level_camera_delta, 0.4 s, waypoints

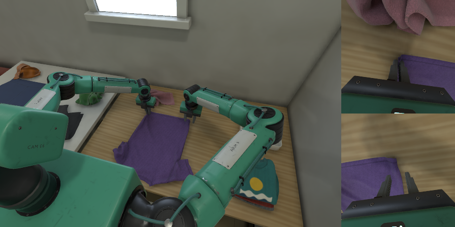R 65 807 616, -5 100 1, 96 5 -29, 36. L -183 847 719, 0 100 -1, 96 0 -28, 5. Base. Camera 871, -4 77 64, 100 5 0

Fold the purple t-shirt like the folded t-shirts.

R472483474501500505503 L500500500500500500502 B500500500
